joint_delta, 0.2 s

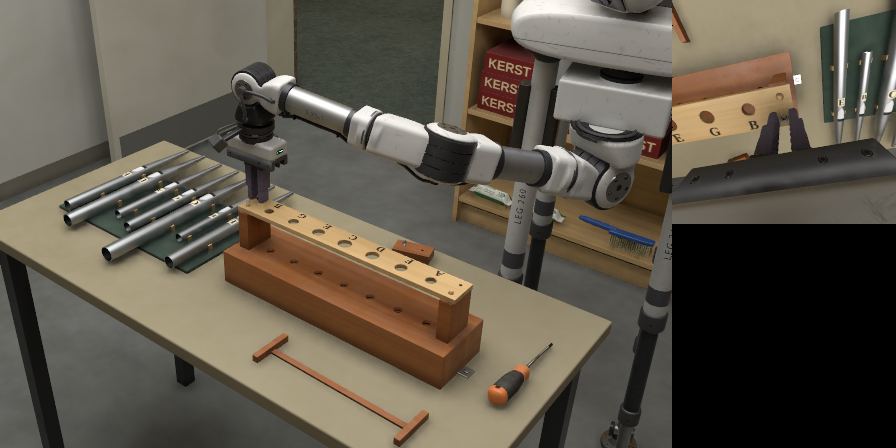R joints 34 108 91 57 75 99 -82, 523 -579 172, 0 0 -100, -18 -98 0, 15. Torso joints 521. Base. Camera 1710 153 933, -78 -37 -51, -44 90 1

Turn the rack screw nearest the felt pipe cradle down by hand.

R502510520498481491199500 B500500500
